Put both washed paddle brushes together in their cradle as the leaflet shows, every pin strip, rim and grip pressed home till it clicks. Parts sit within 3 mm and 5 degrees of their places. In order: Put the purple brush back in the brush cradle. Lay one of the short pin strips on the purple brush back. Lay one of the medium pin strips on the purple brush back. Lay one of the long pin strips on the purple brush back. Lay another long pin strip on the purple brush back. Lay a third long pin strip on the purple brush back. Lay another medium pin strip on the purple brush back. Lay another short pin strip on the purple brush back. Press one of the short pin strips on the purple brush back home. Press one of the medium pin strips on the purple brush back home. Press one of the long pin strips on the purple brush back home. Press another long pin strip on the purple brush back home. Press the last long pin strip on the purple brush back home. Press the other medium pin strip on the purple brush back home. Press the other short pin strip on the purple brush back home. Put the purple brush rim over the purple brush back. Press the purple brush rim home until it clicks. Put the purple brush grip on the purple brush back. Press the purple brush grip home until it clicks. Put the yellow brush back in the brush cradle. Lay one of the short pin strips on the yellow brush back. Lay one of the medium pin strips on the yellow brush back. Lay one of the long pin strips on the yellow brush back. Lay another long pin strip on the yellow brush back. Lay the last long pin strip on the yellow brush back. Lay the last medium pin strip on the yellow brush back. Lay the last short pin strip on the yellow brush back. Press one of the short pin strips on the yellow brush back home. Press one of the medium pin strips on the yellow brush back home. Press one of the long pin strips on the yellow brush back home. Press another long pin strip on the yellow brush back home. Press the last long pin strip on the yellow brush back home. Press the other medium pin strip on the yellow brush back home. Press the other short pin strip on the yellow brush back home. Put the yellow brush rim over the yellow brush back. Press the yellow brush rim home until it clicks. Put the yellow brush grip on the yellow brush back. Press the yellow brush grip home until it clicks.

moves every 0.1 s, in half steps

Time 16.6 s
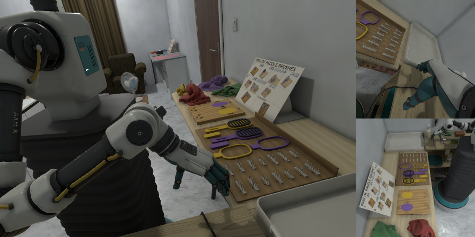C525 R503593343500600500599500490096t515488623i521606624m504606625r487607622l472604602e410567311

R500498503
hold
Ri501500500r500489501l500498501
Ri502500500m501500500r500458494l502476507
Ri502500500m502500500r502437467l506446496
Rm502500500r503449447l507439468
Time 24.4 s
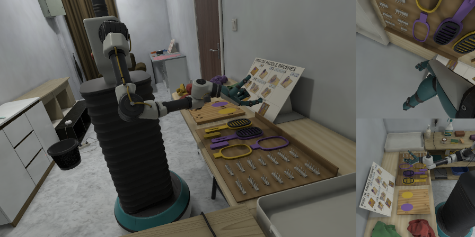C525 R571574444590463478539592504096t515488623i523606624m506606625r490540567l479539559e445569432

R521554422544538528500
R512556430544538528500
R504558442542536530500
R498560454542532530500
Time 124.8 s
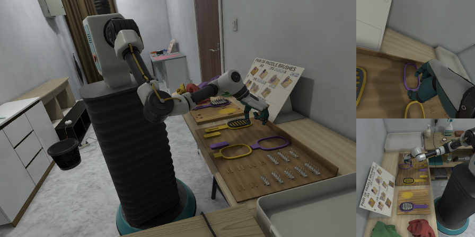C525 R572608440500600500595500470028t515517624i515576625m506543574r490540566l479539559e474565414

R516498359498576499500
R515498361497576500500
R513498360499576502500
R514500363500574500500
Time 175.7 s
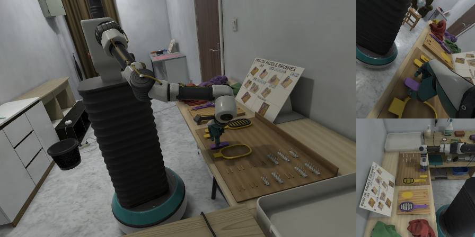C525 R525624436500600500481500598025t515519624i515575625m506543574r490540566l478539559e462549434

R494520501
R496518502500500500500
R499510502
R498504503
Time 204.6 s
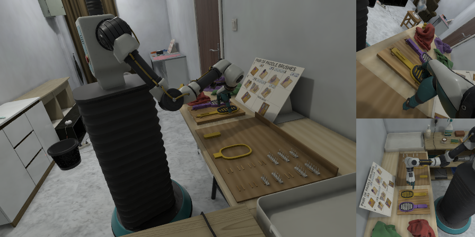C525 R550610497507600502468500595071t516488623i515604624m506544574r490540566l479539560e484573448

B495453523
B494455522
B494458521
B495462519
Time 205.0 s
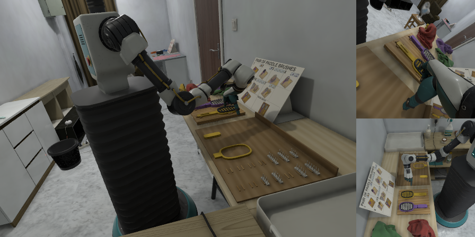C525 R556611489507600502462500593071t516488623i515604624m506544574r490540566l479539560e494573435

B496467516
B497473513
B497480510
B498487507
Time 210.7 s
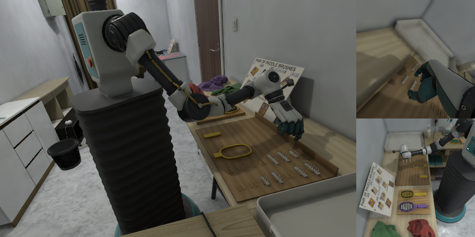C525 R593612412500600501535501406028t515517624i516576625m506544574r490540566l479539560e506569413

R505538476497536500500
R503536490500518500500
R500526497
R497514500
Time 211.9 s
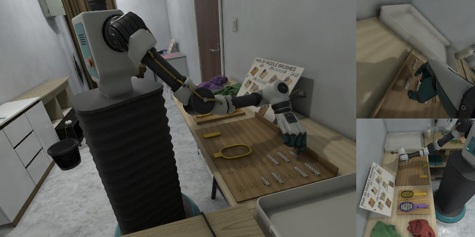C525 R595621408500600500518500402028t515517624i516576625m506544574r490540566l479539560e511567419

R507510500498498499500
R504510501
R500510500
R497506500
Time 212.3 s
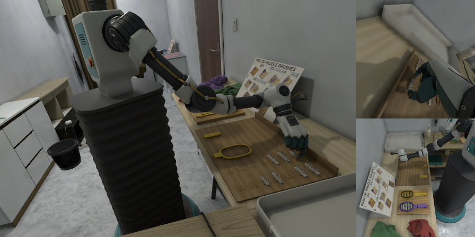C525 R597624408500600500519500402028t515517624i516576625m506544574r490540566l479539560e512566421

hold
R497498500
hold
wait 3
Rt500505500i499496500
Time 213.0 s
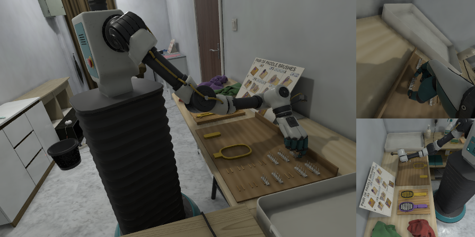C525 R597626408500600500519500402028t515517624i516576625m506544574r490540566l479539560e512566422

hold
Ri500496500
Rt500504500i500496500
Ri500496500
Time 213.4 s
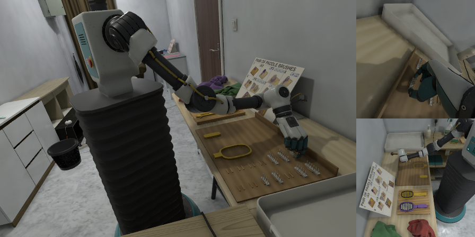C525 R597626408500600500519500402021t515522624i515573625m506543574r490540566l479539560e512566422

Rt500503500i500496500
Rt500503500i500496500
Rt500504499r500500499
Rt500509498i501491498m500500497r500500497l500500498
Rt501513497i502487497l501500497
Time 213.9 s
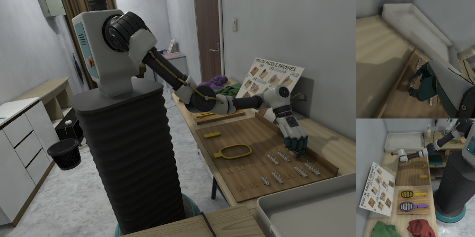C525 R597626408500600500519500402017t515525624i515570625m506543573r490540565l479539559e512566422

Rm500500497r500500497
Rt501514497i502486497m500500497r500500497l501501497
Rm500500497r500500497
Rm500500497r500500497l500500498
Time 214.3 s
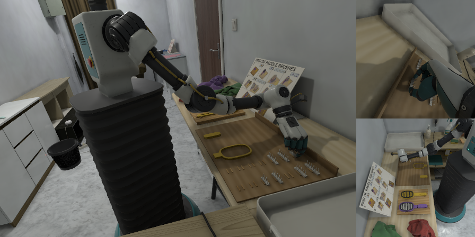C525 R597626408500600500519500402016t515525624i516569625m506544569r491540561l479540555e512566422

Rm500500497r500500497l500500498
R497494500
R497482500m500500497r500501497l500501498
R497466500
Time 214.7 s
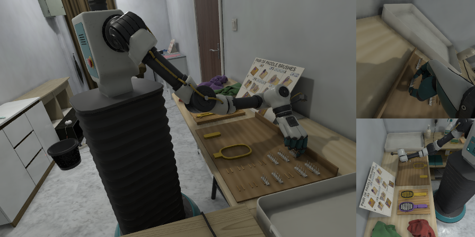C525 R597625408500600500519500402016t515525624i516569625m506544566r491540558l479540553e512566421

R495444507500496500500
R491430516500488500500t502514497m500501498r499501499l500501499
R479432544500466500500
R464442572500444500500
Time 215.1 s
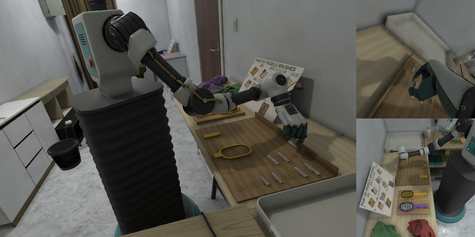C525 R595613412501600500529500404016t515525624i516569625m506544563r490541557l478541552e508568417

R453462597500424500500i501486496r500502499l500501499
R451480607500414500500
R448492615499410502500
R448496615500410500500
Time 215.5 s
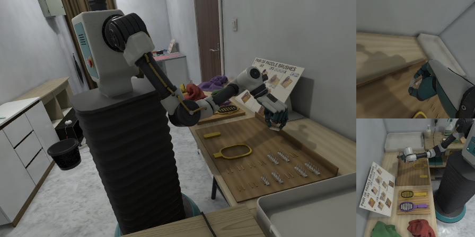C525 R585608433500600499577499436017t516525624i515569625m506545563r490543556l478542551e494576416

R449498613502410501500
R449498613502410501500
R448498615502410501500
R449500613502410501500
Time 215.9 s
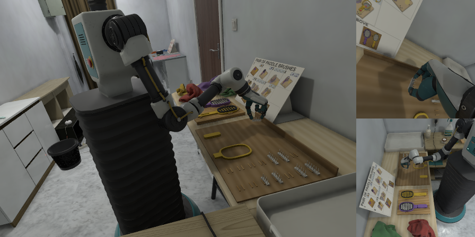C525 R575607456500600499600500494017t516525624i515568625m506545563r490543556l478542551e482581421

R450500616503410500500
R450498616503410500500
R450498616502408501500
R450498616502408501500
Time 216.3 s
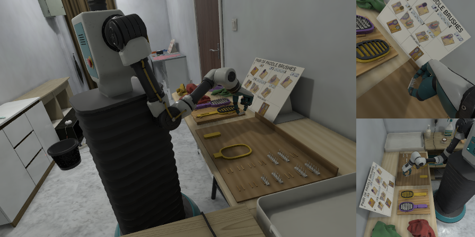C525 R564608479500600499583500556017t516525624i515568625m506545563r490543556l478542551e478583431

R451498615502410501500
R450498616502410501500
R449500613502412501500t500514497
R453502609502414501500
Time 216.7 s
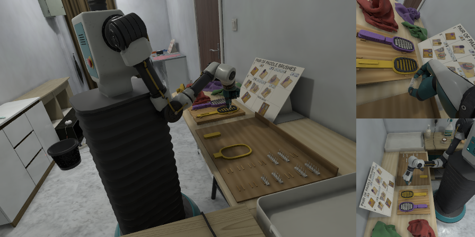C525 R554608502501600499535500594017t516525624i515568625m506545563r490543556l478542551e480580445

R457502595502426501500
R465504578502440501500
R474512555502456501500
R482518536502470501500
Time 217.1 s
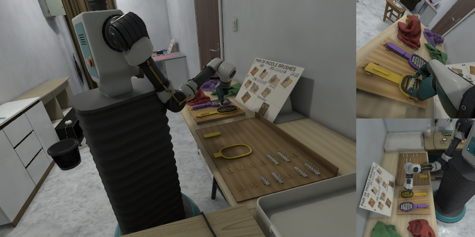C525 R547610518500600500491500600017t515525624i515568625m506545563r490543556l478542551e484575458

R490516517
R495512507500496500500
hold
R497500500
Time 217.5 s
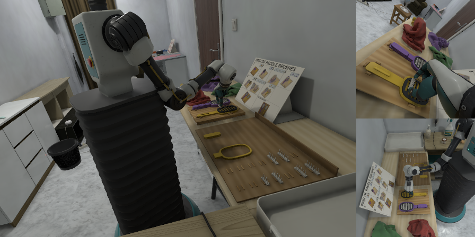C525 R546613520500600500484500599017t515525624i515568625m506545563r490543556l478542551e485574459

hold
hold
R497504500500496500500
R497512498500492500500
R498516496500492500500
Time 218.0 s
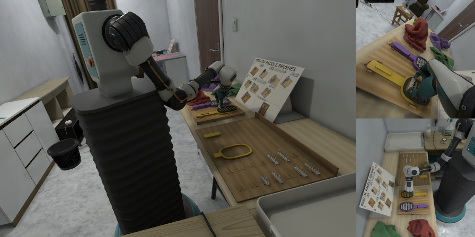C525 R546615520500600500481500598017t515525624i515568625m506545563r490543556l478542551e486574459

R498514499
R498508499500498500500
R497502500
hold
hold
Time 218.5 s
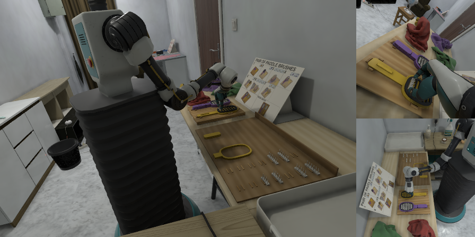C525 R546617520500600500480500598017t515525624i515568625m506545563r490543556l478542551e486574458

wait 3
R497502500
R497506500
R497508500
R498506499
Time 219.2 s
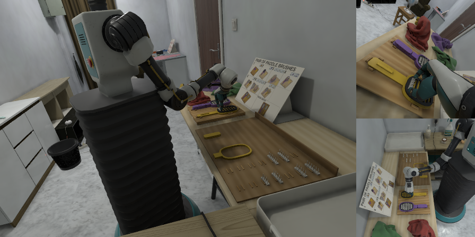C525 R546618520500600500480500598017t515525624i515568625m506545563r490543556l478542551e486574458

hold
R497500500
hold
hold
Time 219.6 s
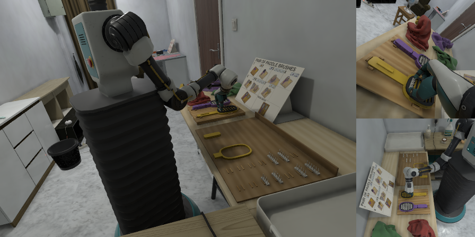C525 R546619520500600500480500598017t515525624i515568625m506545563r490543556l478542551e486574458

hold
Rt500507499i501493499
R499498502t499500500i500499500
Rt500498500i500502500
Rt500496500i500504500
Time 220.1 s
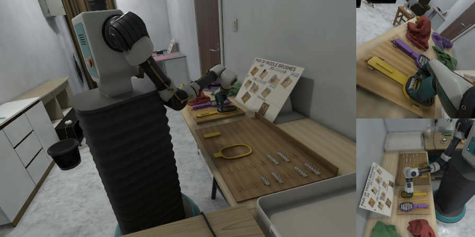C525 R546619520500600500480500598019t515523625i514570625m506545563r490543556l478542551e486574458

R498498499t500494500i500506500m500499503r500499502l500499501
Rm500499506r500497504l501497503
Rt500498500r500499505l500498504
Rm500500506r500499503l501499506
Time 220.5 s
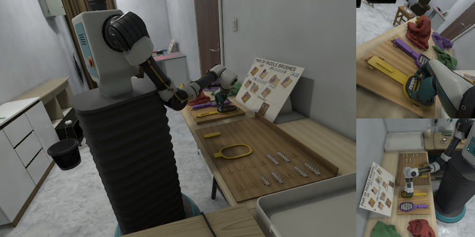C525 R547619520500600500480500598027t515518625i514575625m506543568r490541559l478540554e486574458

R497490500m500500506r500501504l501499505
R497474500
R500458493500506500500r500500503l500500502
R505446476500516500500
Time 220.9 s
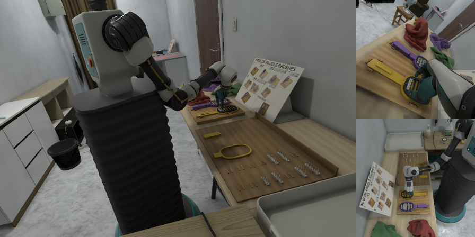C525 R547614519500600500483500598026t515518625i514576625m506543574r490541564l479539559e486574458

R514450446497536500500t500493500i500507500r500500502l500500501
R525464410498560499500r500499501
R533480384500578500500r500499501
R536490369500588500500r500499501
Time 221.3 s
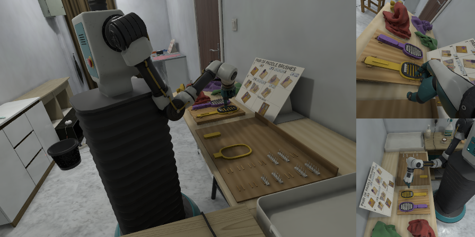C525 R552608503500600500519500598036t515512625i514582625m506543574r490541565l479539560e482580444

R540496367500590500500
R540498367500590500500
R540498367498590499500
R540498367498592499500
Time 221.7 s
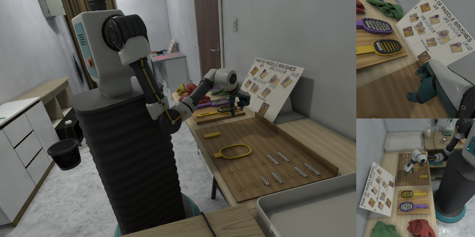C525 R561608472499600500579500561037t515511625i514583625m506543574r490540566l479539560e478583421

R541498365498592499500
R543498364498592499500
R541498365498592499500
R543500364498594499500
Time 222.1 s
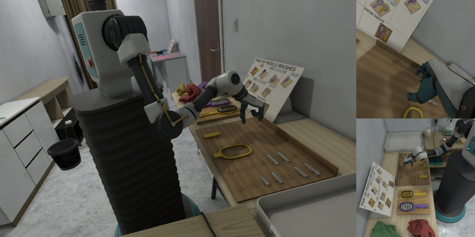C525 R570607444500600501600500500037t515511625i514583625m506543574r490540566l479539560e480578402

R543500364497592500500
R543498364497592500500
R541498362497592500500
R541498362497592500500
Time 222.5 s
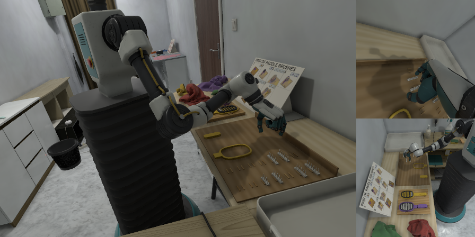C525 R579608416500600501580500440037t515511625i514583625m506543574r490540566l479539560e488570390

R541500365497592500500
R541506370497590500500
R534518387497578500500
R526532408499562502500
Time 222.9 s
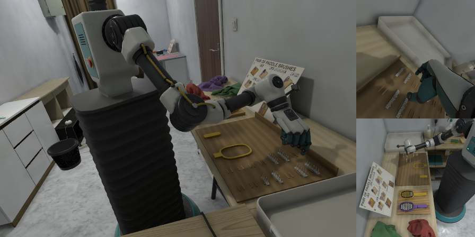C525 R587610393501600501538500408037t515511625i514583625m506543574r490540566l479539560e500563389

R517542438499544502500
R507546466499524502500
R500538490497510500500
R497524498
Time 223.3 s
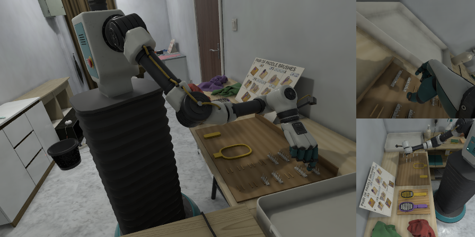C525 R590619384500600500518500402037t515511625i514583625m506543574r490540566l479539560e504564395

R497512500
R497504500500500500500
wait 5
R499496502
hold
hold
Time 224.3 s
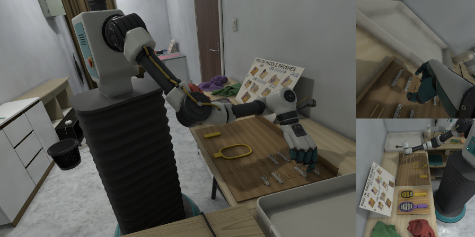C525 R589620384500600500518500402037t515511625i514583625m506543574r490540566l479539560e504565396

R499496502
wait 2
R500506500
R504514498500498500500
R503520500
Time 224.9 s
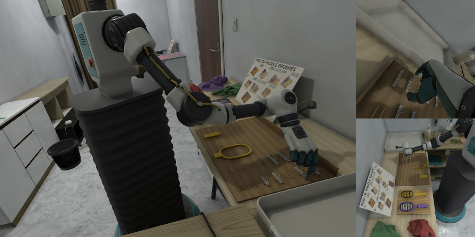C525 R590623384500600500519500402037t515511625i514583625m506543574r490540566l479539560e505565398

R502518501
R497512500
hold
R497498500
hold
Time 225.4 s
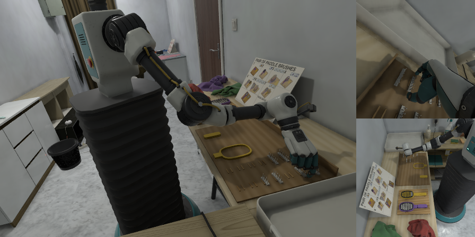C525 R590625384500600500519500402037t515511625i514583625m506543574r490540566l479539560e505565399

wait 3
Rt500505500i500495500
hold
Rt500505500i500495500
Rt500504500i500495500
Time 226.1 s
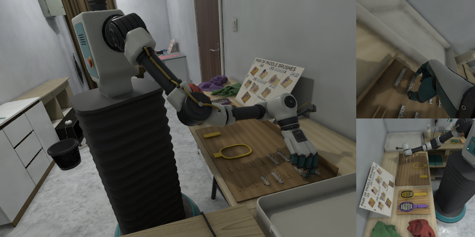C525 R590625384500600500519500402030t515516625i514578625m506543574r490540566l479539560e505565399

Rt500504500i500495500
Rt500504500i500495500
Rt501503499i501496499
Rt501509498i502491498m500500498r500500498l500501498
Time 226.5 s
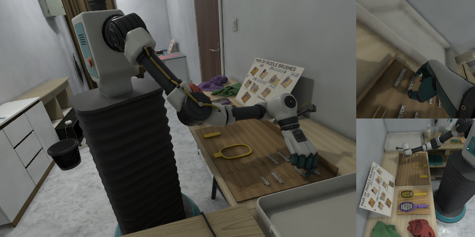C525 R590625384500600500519500402027t515517624i515575625m506543574r490540566l479539560e505565399

Rt501514497i502486497m500500497r500500497l501500497
Rm500500497l501500497
Rt501515498i501486498m500500497r500500497l501500497
Rt501514498m500500497r500500497
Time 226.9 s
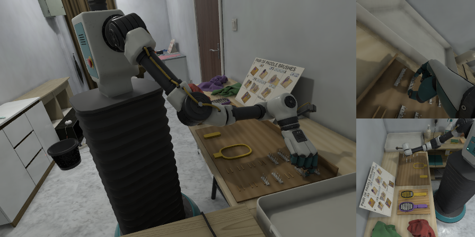C525 R590625384500600500519500402025t515519624i515574625m506544570r490540562l479539556e505565399

Rm500500497l500500498
Rm500500497r500500497l500500498
hold
R499494502m500500497r500501497l500501498
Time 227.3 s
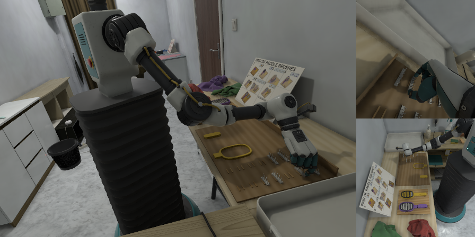C525 R590625384500600500519500402025t515518624i515574625m506544566r491540559l479539553e505565399

R499482502
R499464502
R495442507500494500500m500501498r499501499l500501499
R491428520500486500500
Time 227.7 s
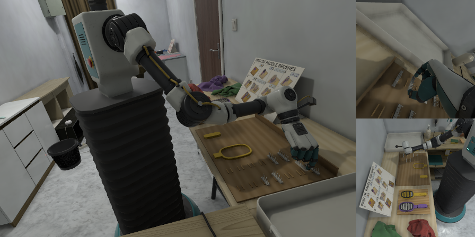C525 R590619385500600500520500402025t515518624i515574625m506544564r490541557l479541552e504564396

R482430556500464500500
R471444592500440500500m500501499r500501499l500501499
R463466621500422500500
R461484634502414501500
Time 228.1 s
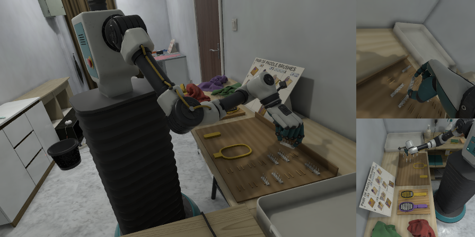C525 R584608404501600500561499421026t515518624i515574625m506545562r490542556l478542551e497565389

R459494640502408501500
R461498639500408500500
R459500640500410500500
R459500640502410501500
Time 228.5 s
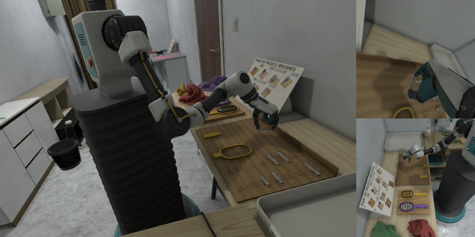C525 R576608432500600499596500473026t515519624i515574625m506545562r490542556l478542551e486574395

R461498642502408501500
R462498640500408500500
R461498642501408498500
R461498642503408500500
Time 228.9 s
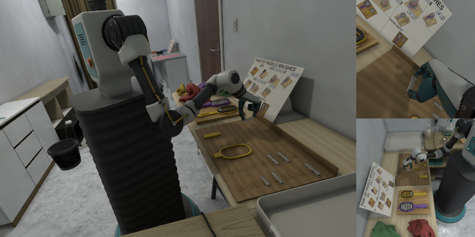C525 R568607460500600499593500537026t515518624i515574625m506545562r490542556l478542551e480581410

R460498643502408501500
R461498642502408501500
R460500643502406501500
R460498643503406500500
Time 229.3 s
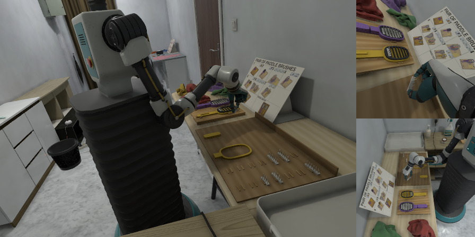C525 R561608485500600499559501581026t515519624i515574625m506545562r490542556l478542551e481582430

R461500639503410500500
R462502633502414501500
R465506615502426501500
R471512592502440501500
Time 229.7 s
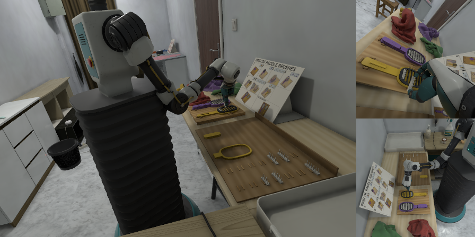C525 R553609511500600499503500600026t515519624i515574625m506545562r490542556l478542551e487576452

R481522562502458501500
R487526535500476500500
R491522516501490498500
R495514507
